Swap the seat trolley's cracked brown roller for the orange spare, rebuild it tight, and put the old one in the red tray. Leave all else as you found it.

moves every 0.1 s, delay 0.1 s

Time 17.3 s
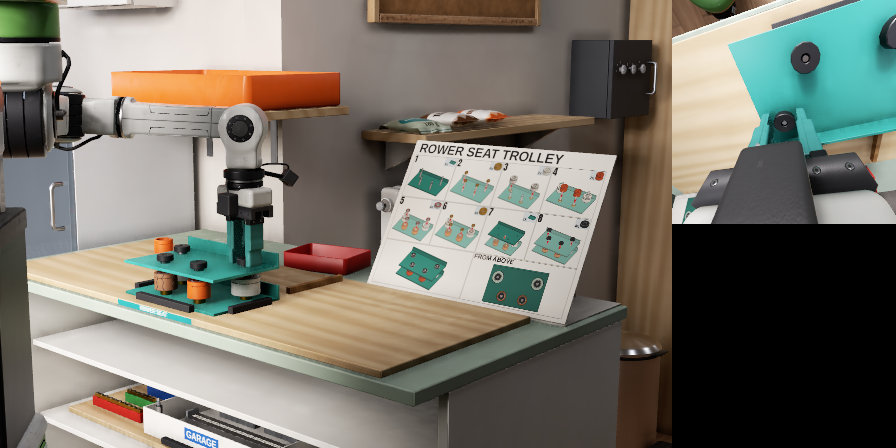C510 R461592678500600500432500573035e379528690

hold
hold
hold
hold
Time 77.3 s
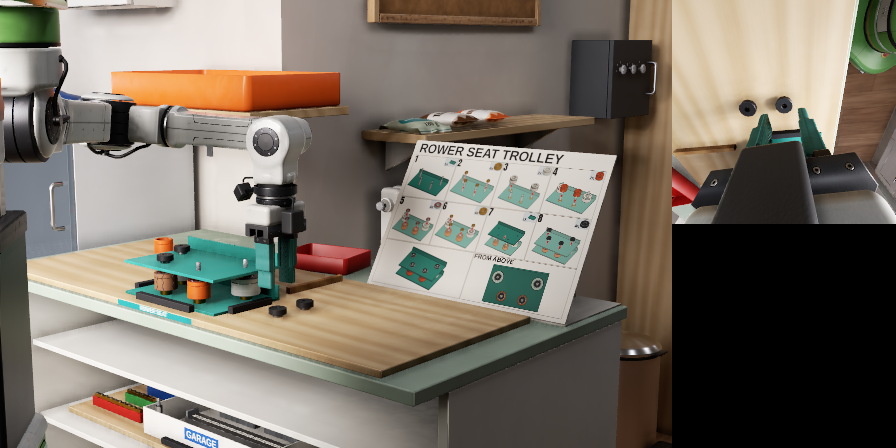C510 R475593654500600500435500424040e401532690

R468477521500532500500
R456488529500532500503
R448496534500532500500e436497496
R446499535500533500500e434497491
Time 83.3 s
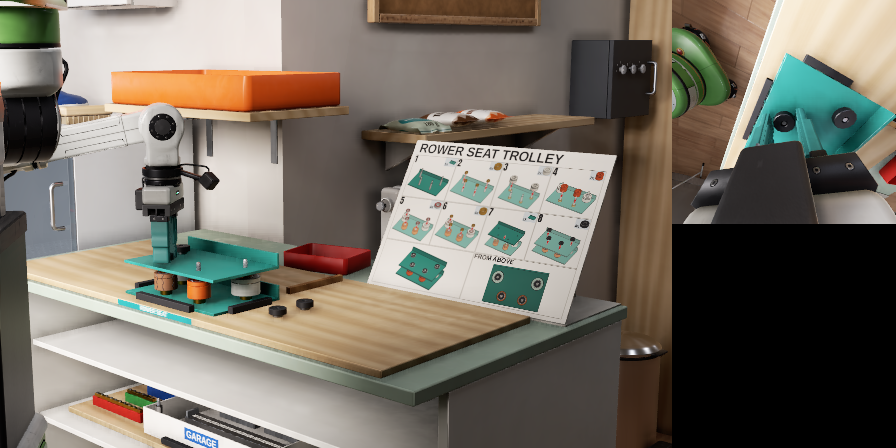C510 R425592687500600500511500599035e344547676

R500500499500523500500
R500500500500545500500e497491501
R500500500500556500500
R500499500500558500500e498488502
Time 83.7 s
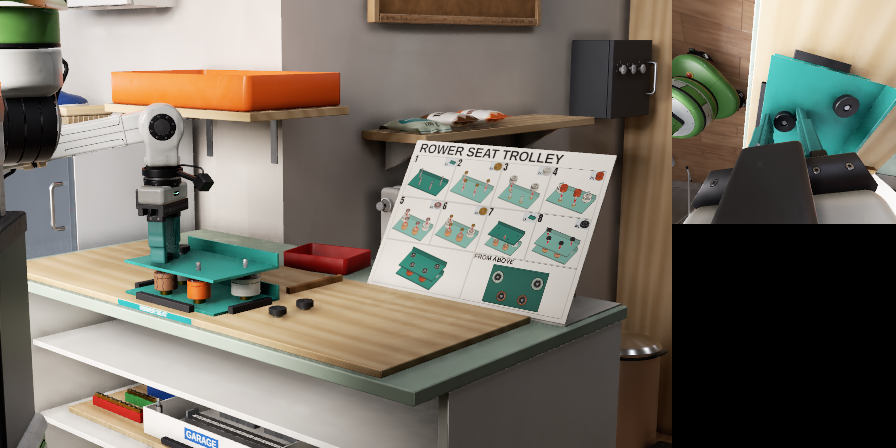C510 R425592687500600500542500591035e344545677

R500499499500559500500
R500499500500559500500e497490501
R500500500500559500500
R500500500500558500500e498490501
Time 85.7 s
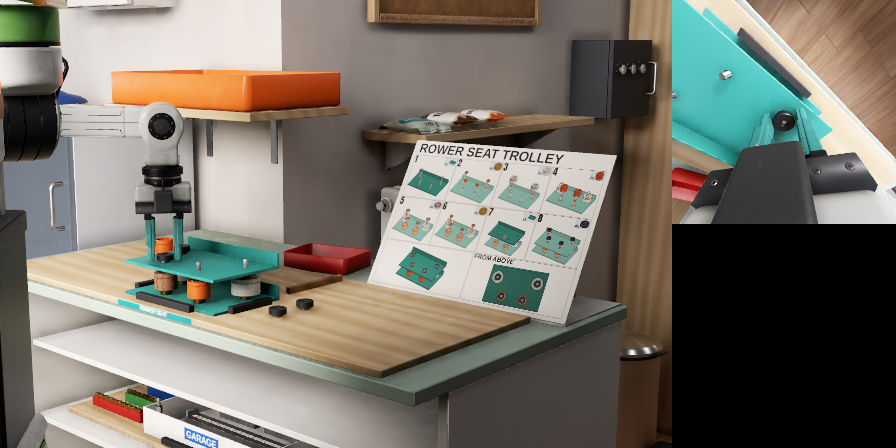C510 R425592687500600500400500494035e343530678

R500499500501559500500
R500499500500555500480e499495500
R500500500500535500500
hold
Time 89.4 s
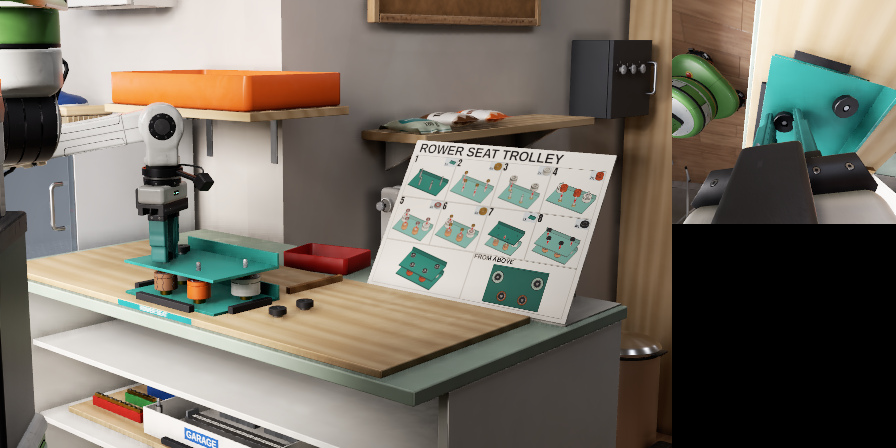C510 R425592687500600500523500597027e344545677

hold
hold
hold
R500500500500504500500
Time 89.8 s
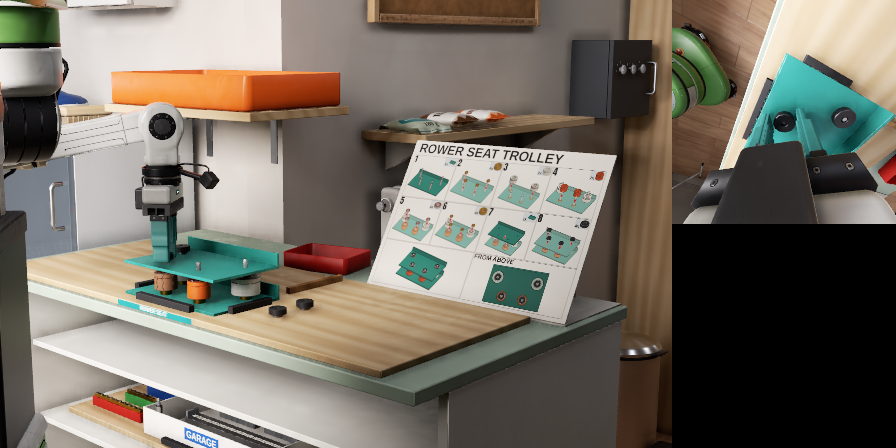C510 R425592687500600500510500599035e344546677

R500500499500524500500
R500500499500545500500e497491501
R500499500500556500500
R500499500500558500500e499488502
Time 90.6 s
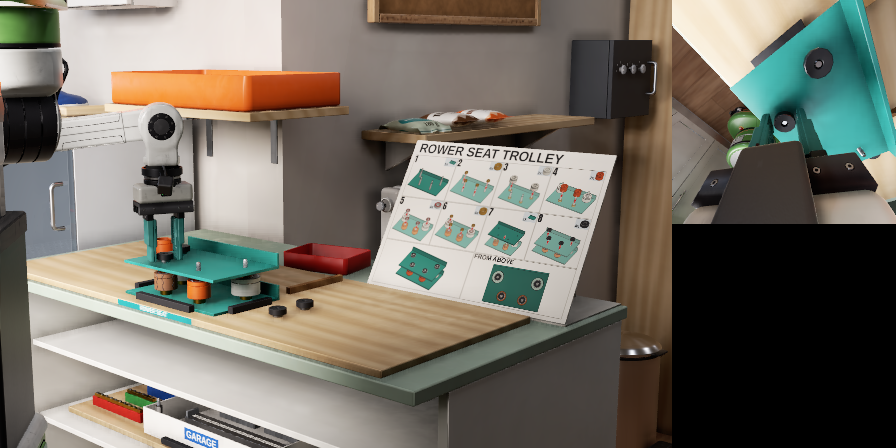C510 R425592687500600500596500529035e343540677

R501499499500558500500
R500499499500558500500
R500500500500559500500e500491501
R500500500500559500500
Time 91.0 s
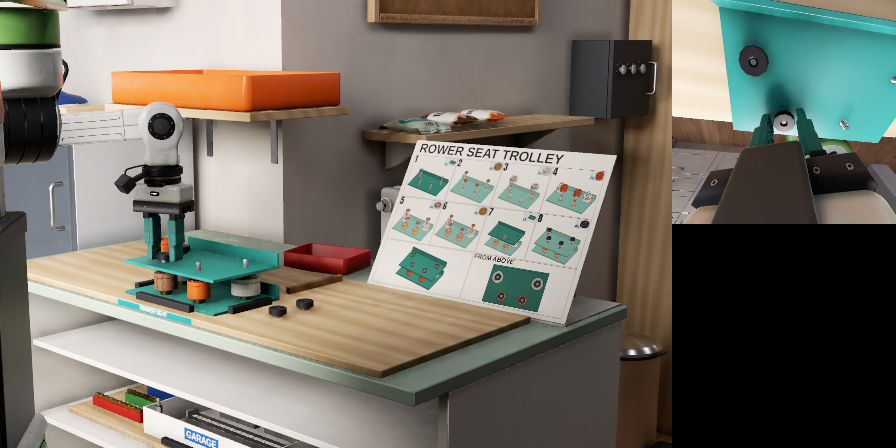C510 R425592687500600500591500458035e343537678

R500499500500559500500
R500500500500559500500e501493501
R500500500500558500500
R500500500500558500500
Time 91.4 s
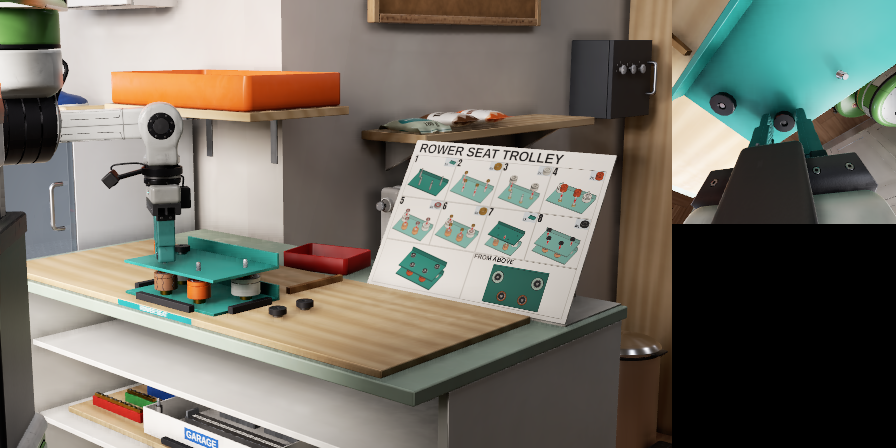C510 R425592687500600500517500402035e343534678

R500499500500559500500e499495500
R500499500500559500500
R500499500501559500500e501491501
R500501500500559500500
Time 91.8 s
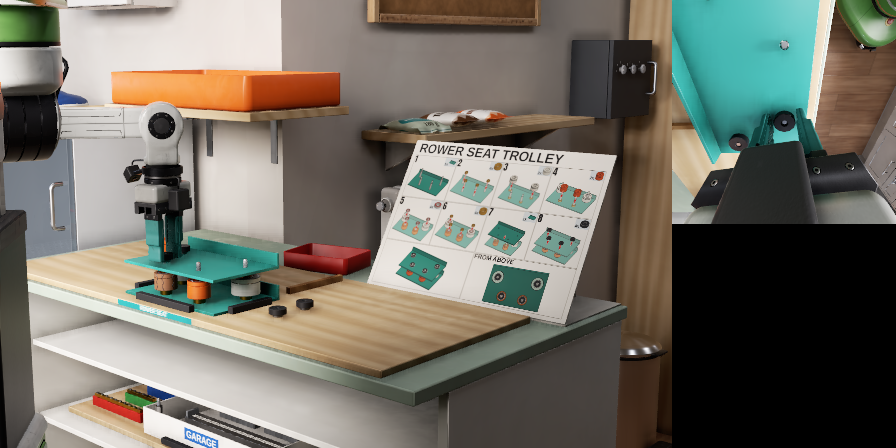C510 R425592687500600500447500415035e343532678

R500499499500559500500
R500499500500558500500e499495500
R500500500500558500500
R500500500500559500500e498494500
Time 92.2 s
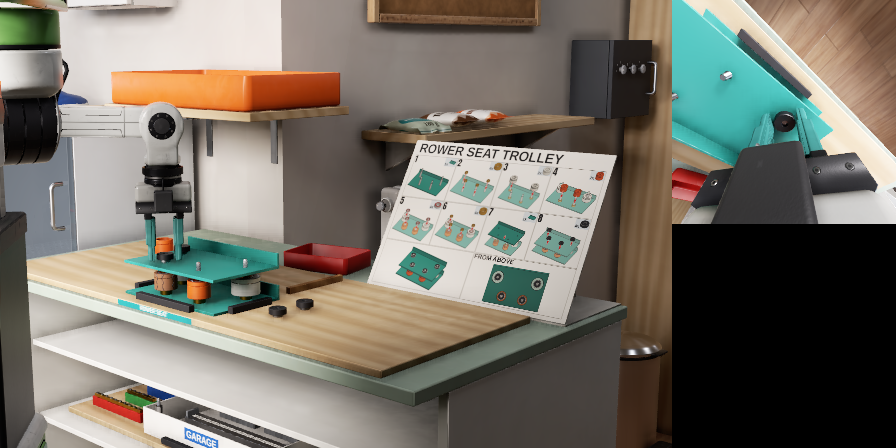C510 R425592687500600500400500494035e343530679

R500500500500559499500
R499499500500555500480
R500500500500535500500
hold
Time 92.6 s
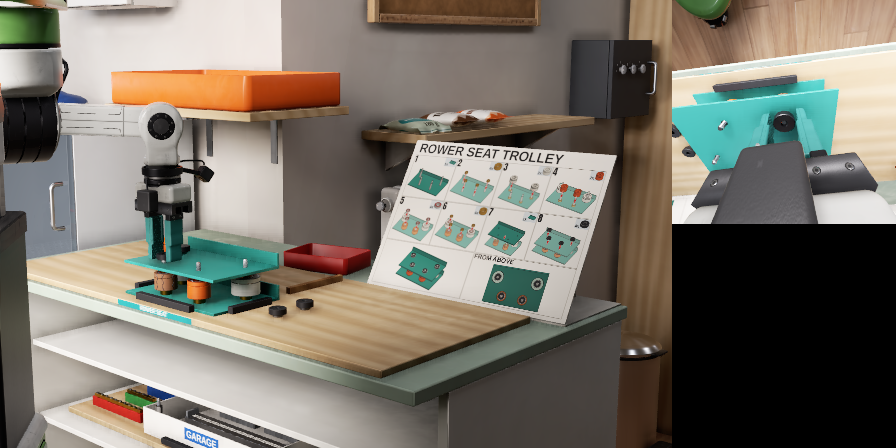C510 R425592687500600500422500563035e343528679

R500500499500502500500
hold
hold
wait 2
R500499500500476500500e499497500
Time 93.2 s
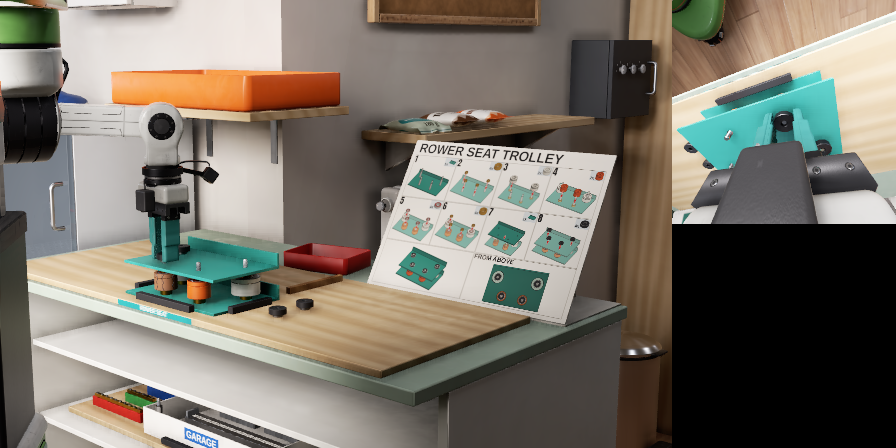C510 R425592687500600500437500578027e343528679

R500499500500453500500
R500499500500442500500
R500499500500442500500e498504499
R500499500500441500500
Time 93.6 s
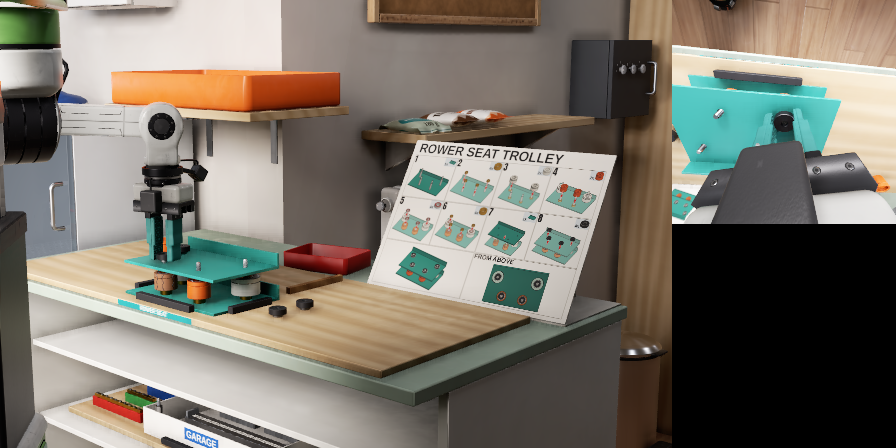C510 R425592687500600500406500535027e343529679

R500499500500441500500e500501500
R500499500500441500500
R500499500500441500500
R500499500500441500500e501504500
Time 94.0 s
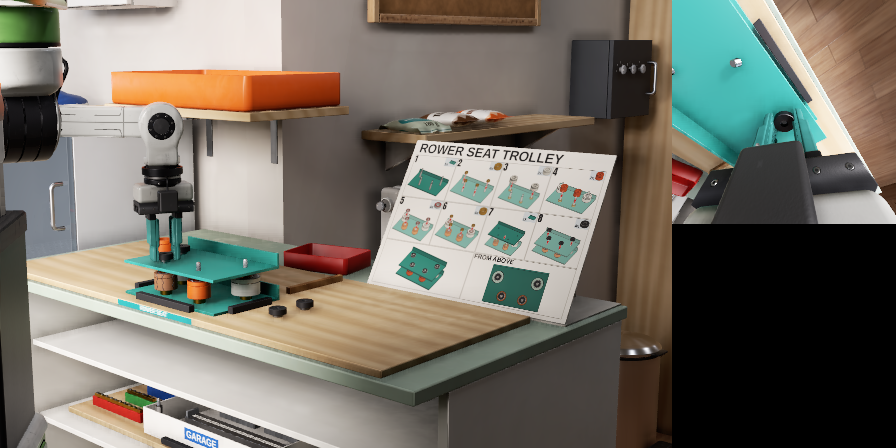C510 R425592687500600500407500463027e343530678

R500499500500442500500
R500499500500442500500
R500499500500441500500e499505499
R500499500500441500500
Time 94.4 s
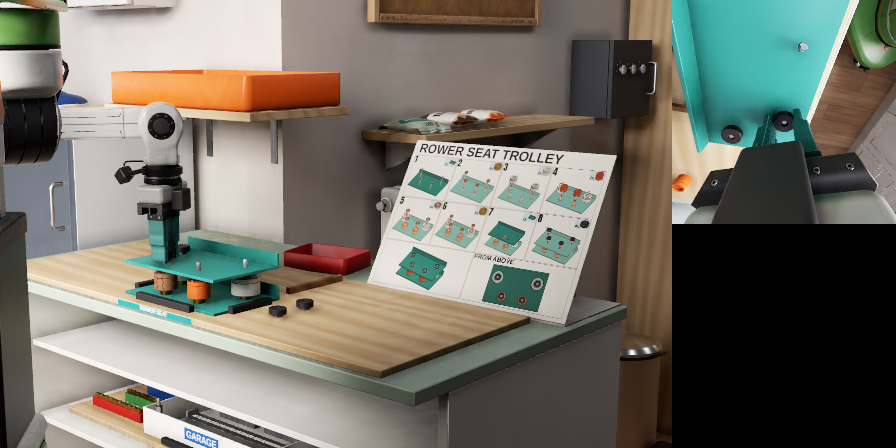C510 R425592687500600500476500403027e343533678

R500499500500441500500e501503500
R500499500500441500500
R500499500500441500500
R500499500500441500500e500506499
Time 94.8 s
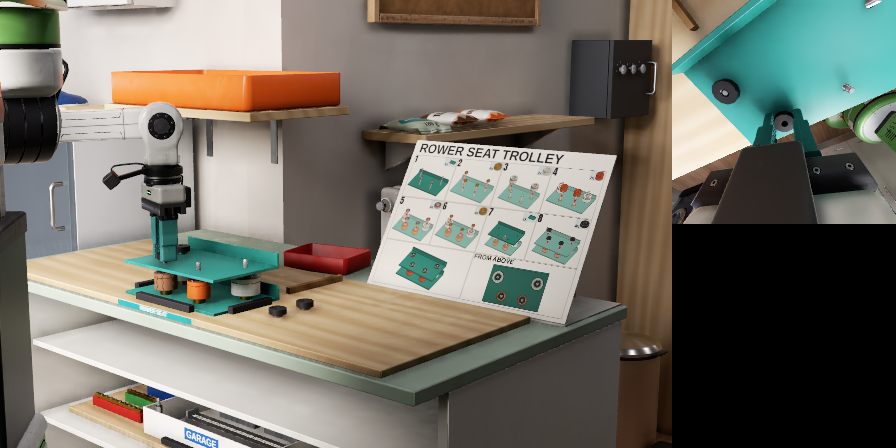C510 R425592687500600500548500412027e343535678

R500499500500441500500
R500499500500441500500e500506499
R500499500500442500500
R500499500500442500500e500507499
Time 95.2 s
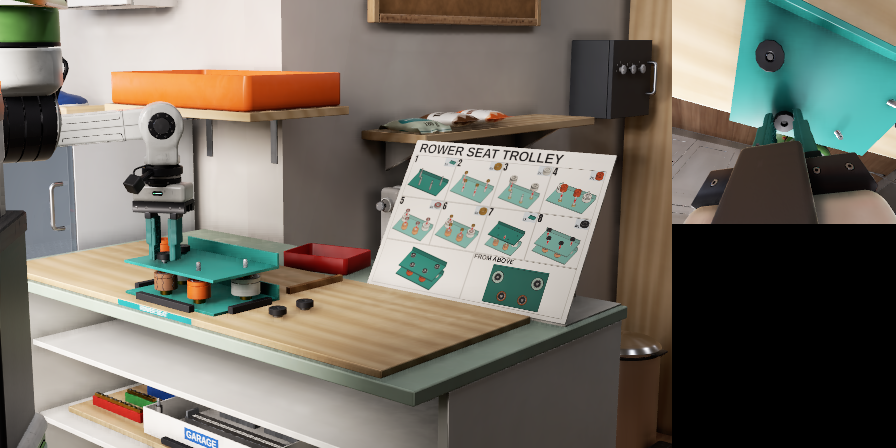C510 R425592687500600500599500488027e343538678

R500499500500441500500
R500499500500441500500e500507499
R500499500500441500500
R500499500500441500500
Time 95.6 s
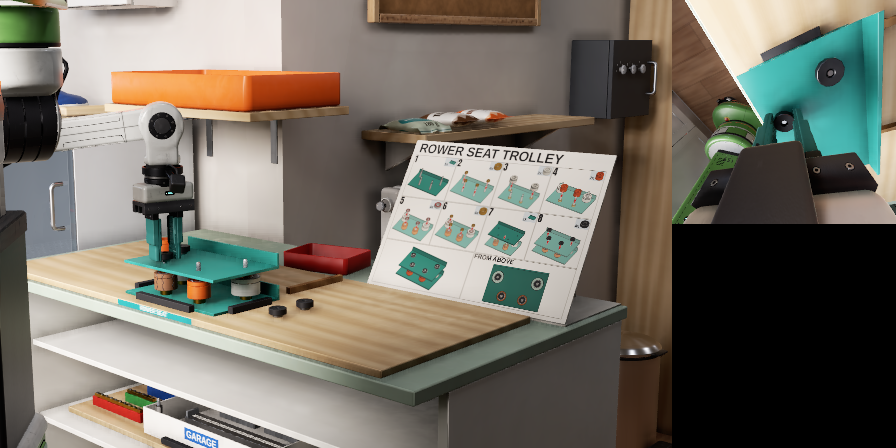C510 R425592687500600500575500566027e344541677

R500499500500445500510e500510498
R500499500500465500508
R500499500500486500500
hold
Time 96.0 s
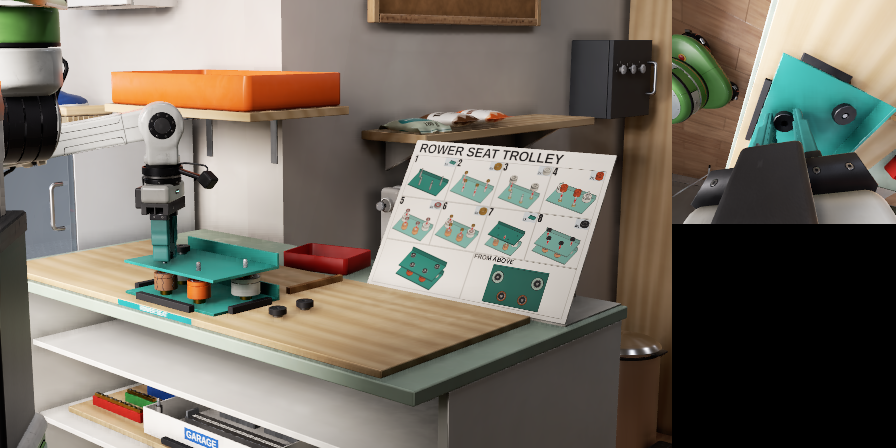C510 R425592687500600500513500599027e344545677

R500500499500504500500
R500500499500524500500
R500500500500545500500e499490502
R500500500500556500500
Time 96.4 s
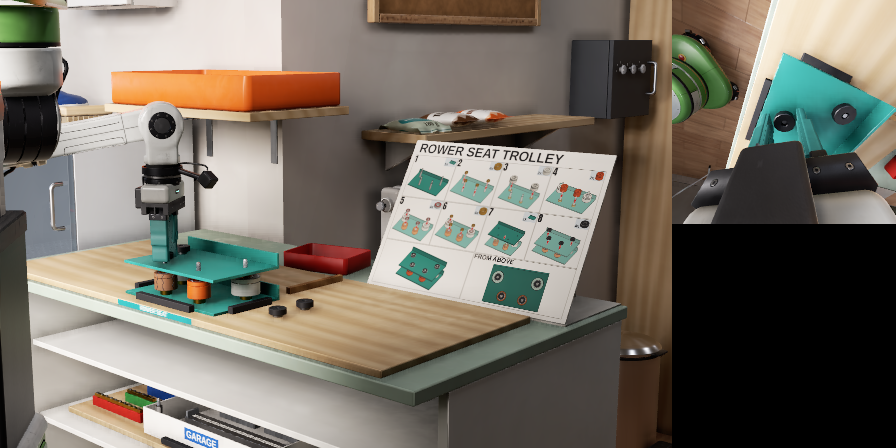C510 R425591687500600500516500599035e344545677

R500499500500559500500e497490501
R500499500500559500500
R500500500500559500500e498490501
R500500499500559500500
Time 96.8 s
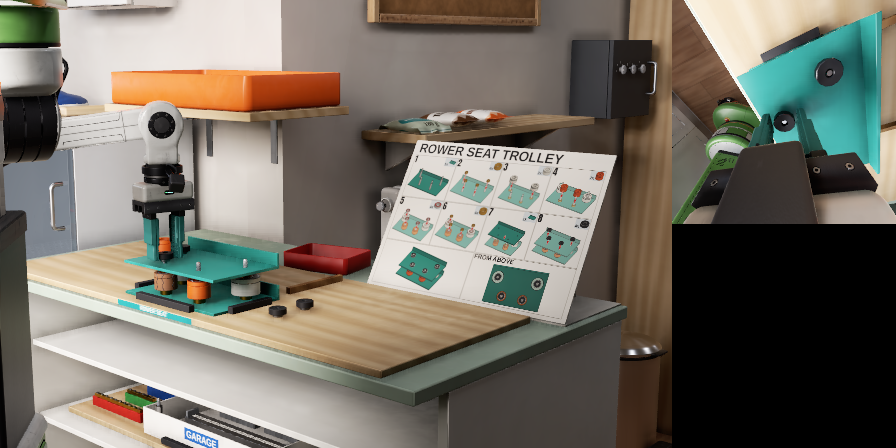C510 R425591687500600500587500549035e343541677

R500499499500558500500e498490501
R500500500500558500500
R500500500500559500500
R500499500500559500500e500492501
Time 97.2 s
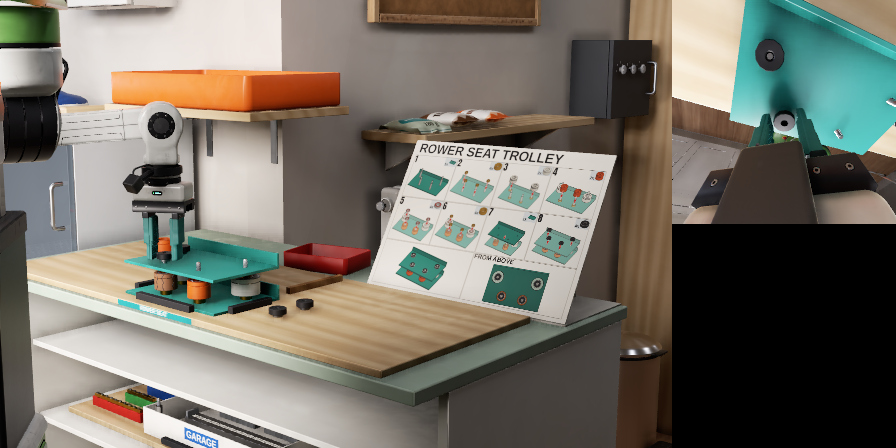C510 R425591687500600500594500467035e343537678

R500499500500559500500
R500500500500559500500e500491501
R500500500500558500500
R500499500500558500500
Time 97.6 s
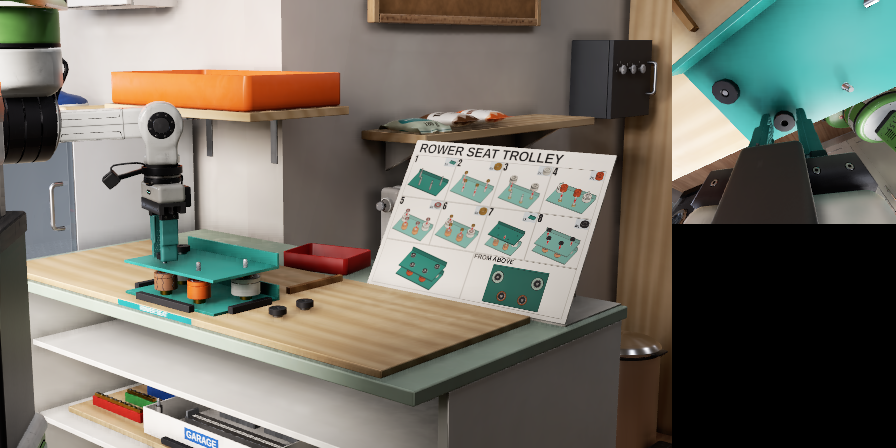C510 R425591687500600500538500407035e343534678

R500500500500559500500e501493501
R500500500500559500500
R500499500500559500500
R500499499500559500500e499497500
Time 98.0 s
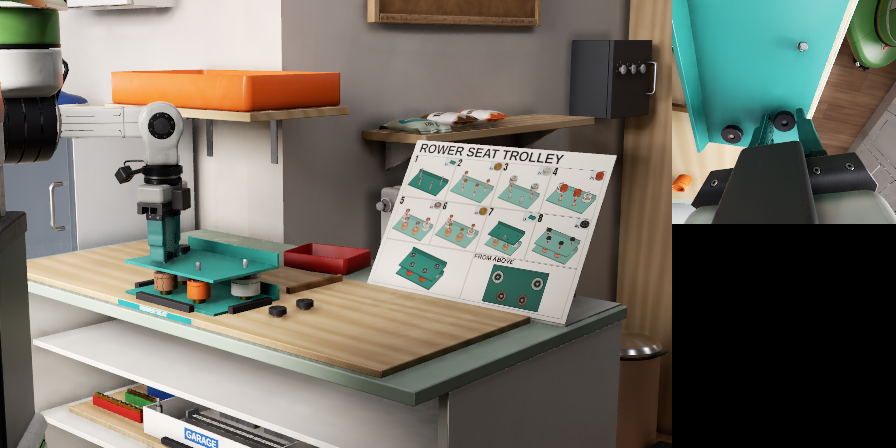C510 R425591687500600500456500410035e343531678

R500500499500558500500
R500500500500558500500e499495500
R500500500500559499500
R500499500500559499500e500493500
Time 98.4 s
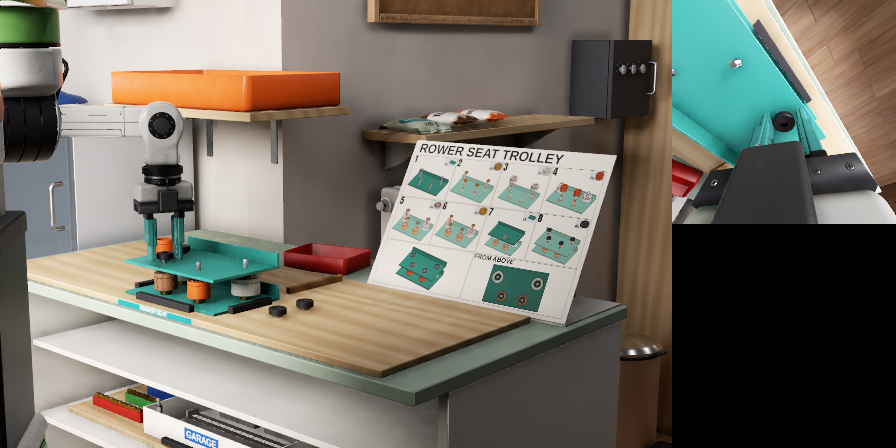C510 R425591687500600500404500473035e343530679

R500500500500559500500
R500499500501559500500
R500499500500555500480e499497500
R500500500500535500500
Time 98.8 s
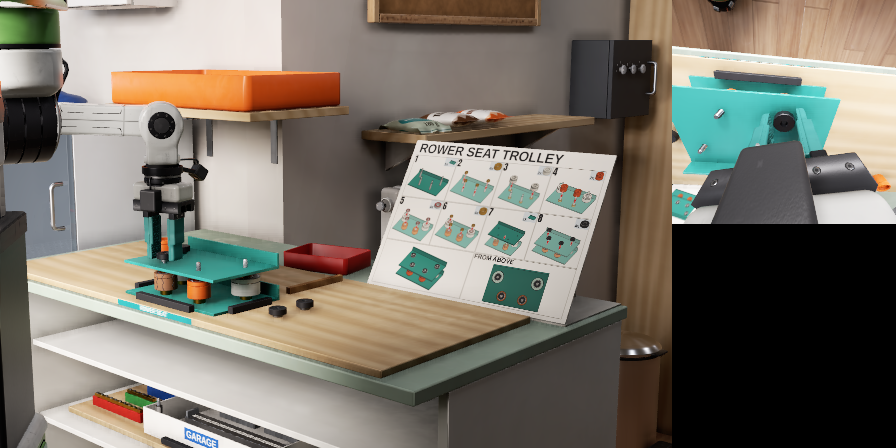C510 R425591687500600500411500546035e343528679

hold
R500500499500502500500
hold
hold
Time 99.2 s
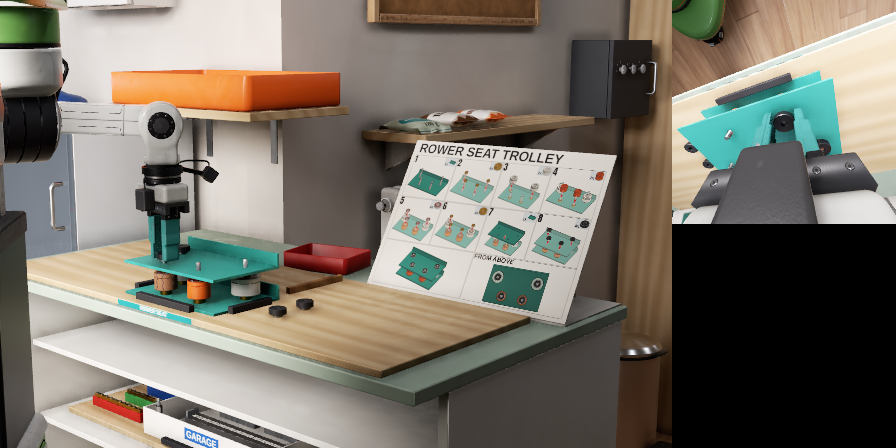C510 R425591687500600500437500578028e343528679

hold
hold
R500500500500476500500
R500500500500453500500e500502500
R500500500500442500500
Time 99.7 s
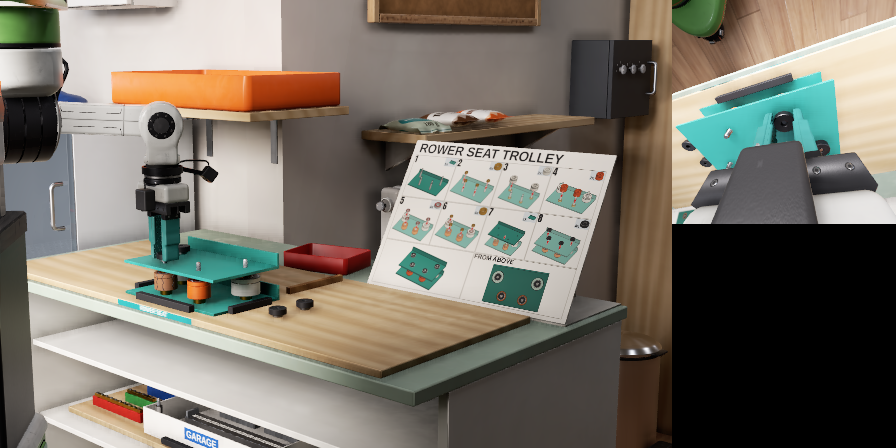C510 R425591687500600500429500570027e343528679

R500500500500442500500e500502500
R500500500500441500500
R500500500500441500500
R500499500500441500500e498504499
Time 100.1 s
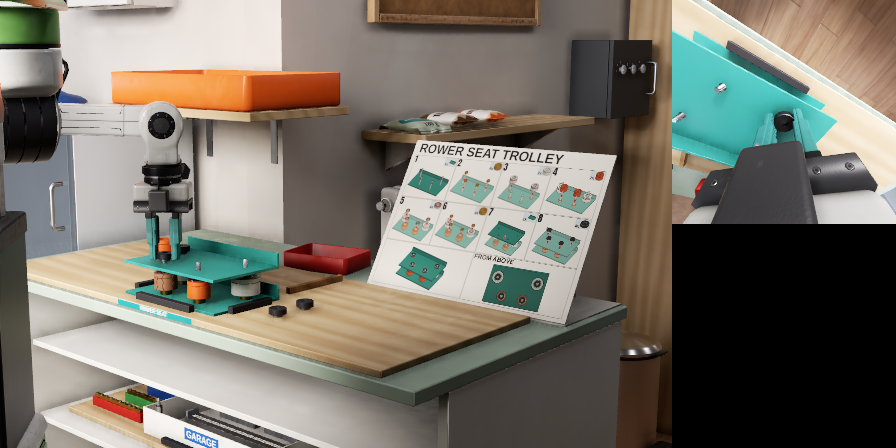C510 R425591687500600500400500494027e343529679

R500499500500442500500
R500500500500441500500e500501500
R500499500500441500500
R500499500500441500500
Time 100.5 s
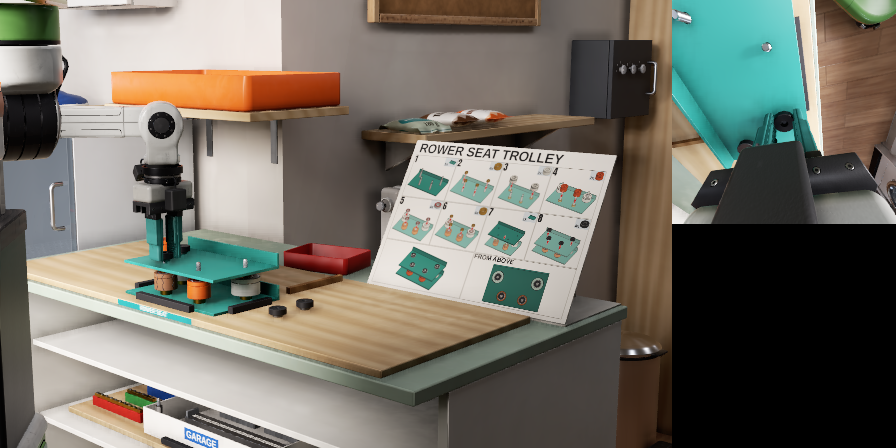C510 R425591687500600500430500428027e343531678

R500499500500441500500e499507499
R500499500500441500500
R500499500500442500500e501503500
R500499500500442500500
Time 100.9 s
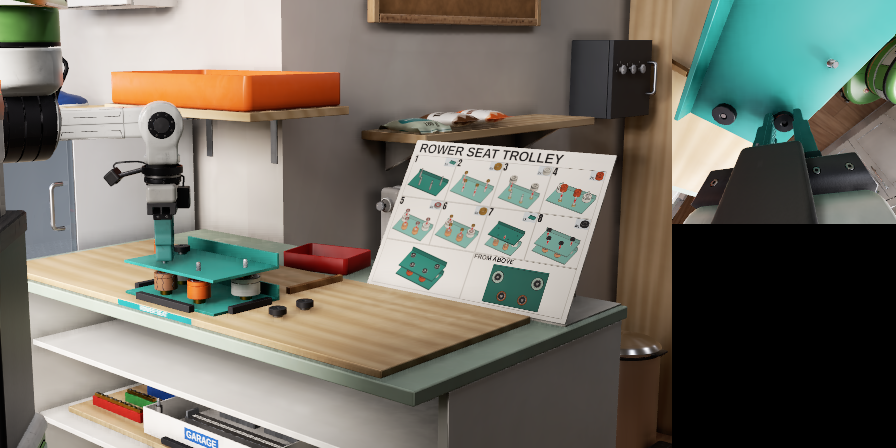C510 R425591687500600500518500402027e343534678

R500499500500441500500
R500499500500441500500e499507499
R500499500500441500500
R500499499500441500500e499506499
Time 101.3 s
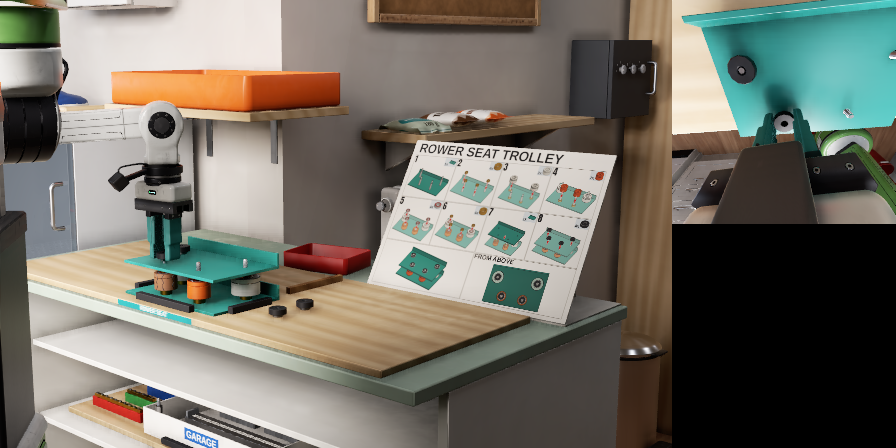C510 R425591687500600500586500448027e343536678

R500499499500441500500
R500499499500441500500e499506499
R500499500500441500500
R500499500500442500500e500507499
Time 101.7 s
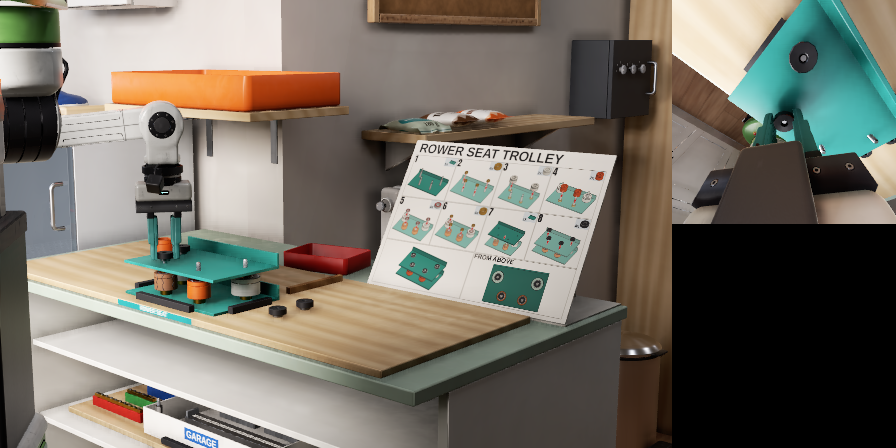C510 R425591687500600500595500530027e343539678

R500499500500442500500
R500499500500441500500e501508499
R500499500500445500510
R500499500500465500508
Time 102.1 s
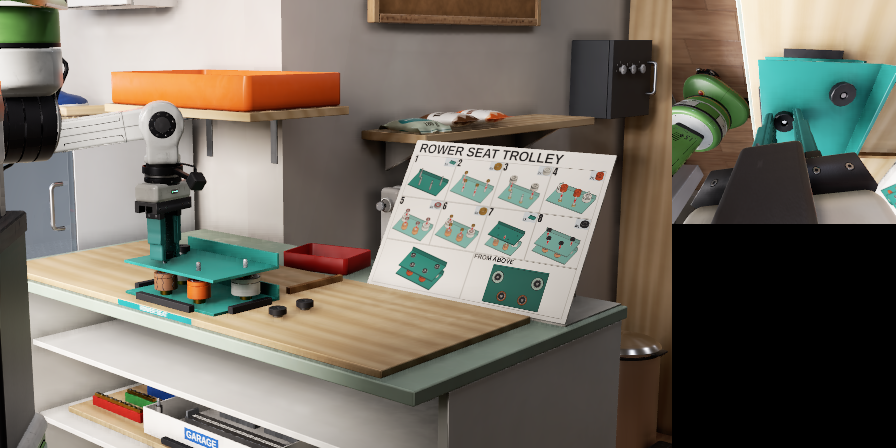C510 R425591687500600500551500586027e344543677

R500499500500486500500
hold
hold
R500500499
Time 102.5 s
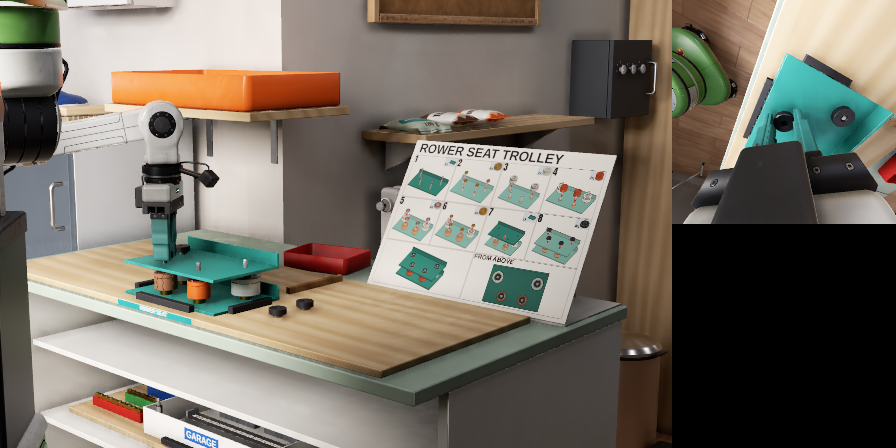C510 R425591687500600500510500599032e344544677

R500500499500504500500
R500500499500524500500e497495500
R500500500500545500500
R500500500500557500500e499488502
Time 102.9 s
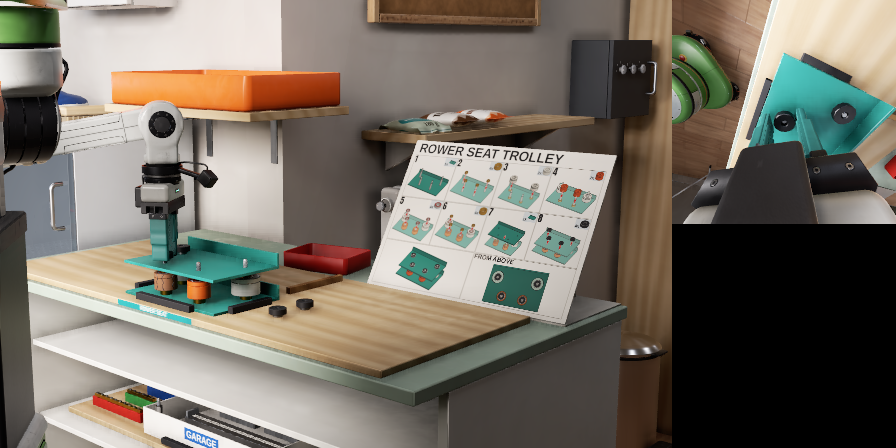C510 R425591687500600500524500597035e344544677

R500500500500559500500
R500499500500560499500
R500499500500560500500e499491501
R500499500500559500500
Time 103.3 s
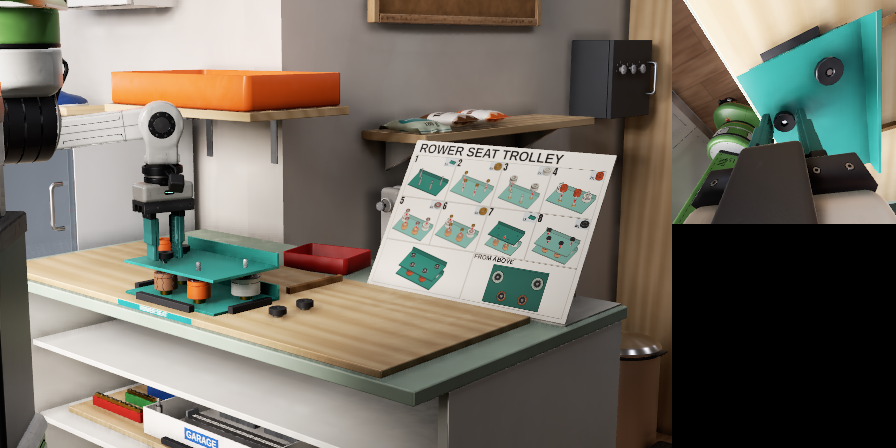C510 R425591687500600500588500548035e343540677

R501500500500559500500e501490502
R500500500500559500500
R500499500500560500500e500491501
R500499499500560500500
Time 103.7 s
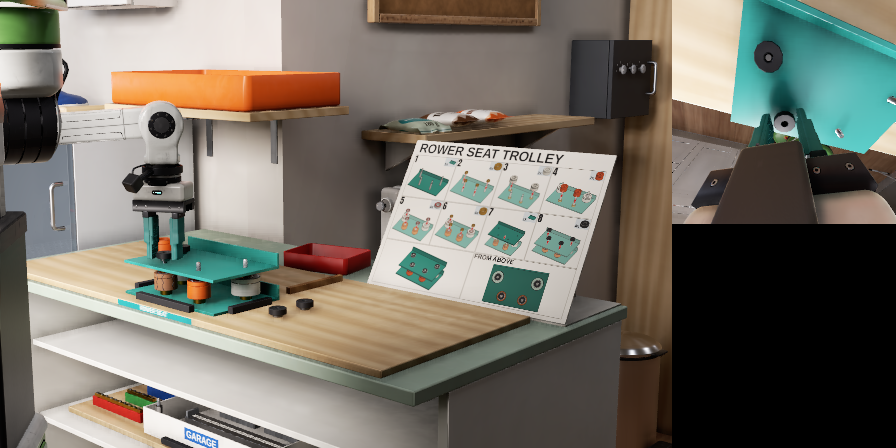C510 R425591687500600500597500475035e343536678

R500500500500559500500
R500500500500559500500e500493501
R500500500500560500500
R500500499500560500500e498494500
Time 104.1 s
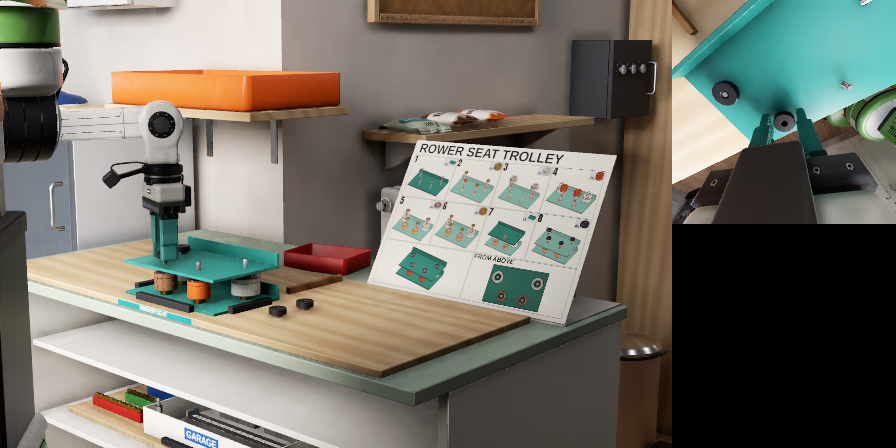C510 R425591687500600500545500411035e343534678

R500499500500559500500
R500499500500559500500e498494500
R500500500500560500500
R500500500500560500500e498495500
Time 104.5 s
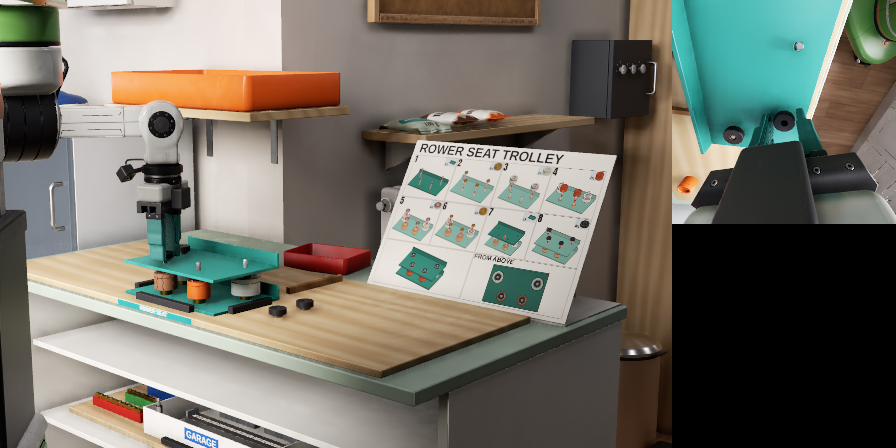C510 R425591687500600500452500412035e343531678

R500500500500559500500
R500499500500559500500e498495500
R500499499500556499480
R500499499500536500500
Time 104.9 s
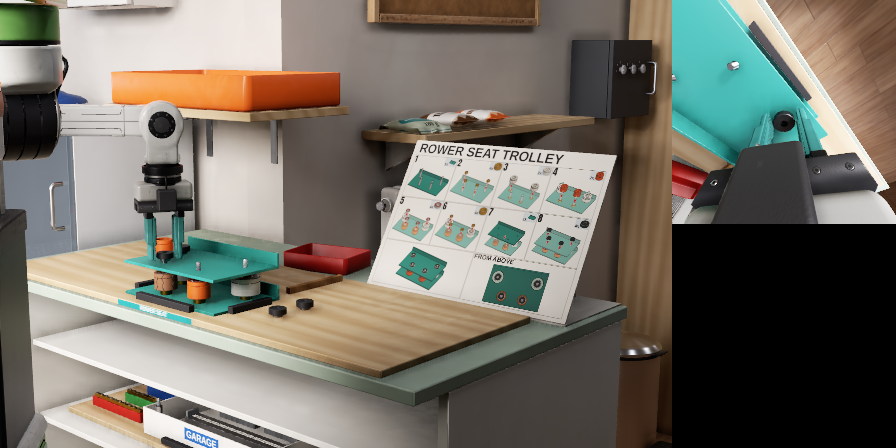C510 R425591687500600500405500469035e343530679

R500500500500514500500
hold
hold
hold
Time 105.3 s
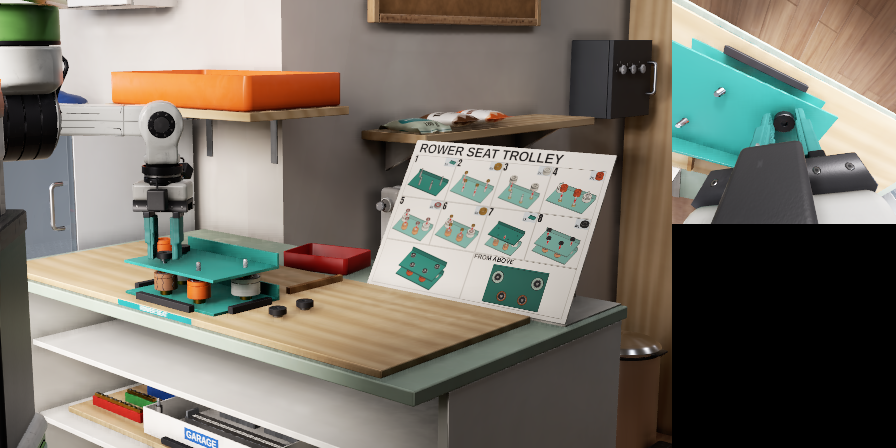C510 R425591687500600500401500511028e343529679

R500499500500496500500
R500499500500477500500e499499500
R500499500500455500500
R500499500500444500500e501502500
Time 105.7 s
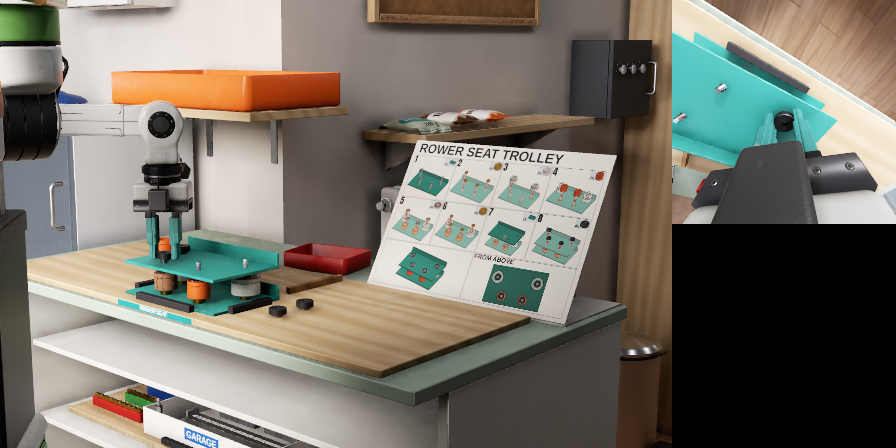C510 R425591687500600500400500498027e343529679

R500499500500442500500
R500499500500442500500e501501500
R500498500500442500500
R500498500500442500500
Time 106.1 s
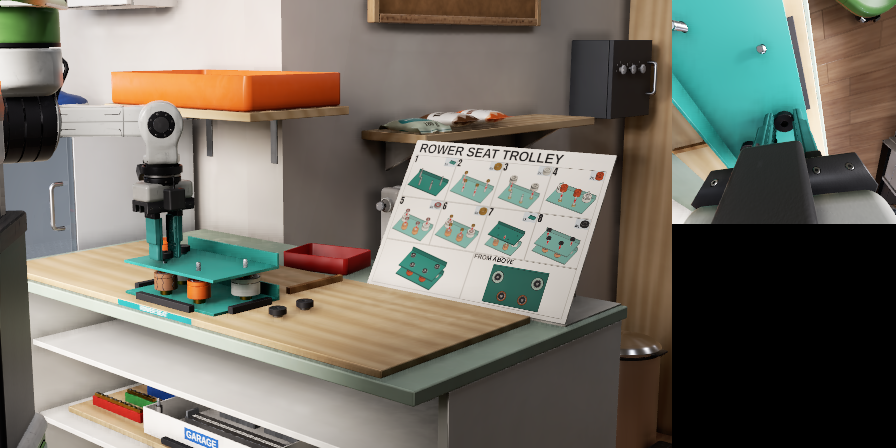C510 R425591687500600500426500433027e343531678

R500498500500442500500e501503500
R500498500500442500500
R500498500500442500500
R500498500500442500500e501504500
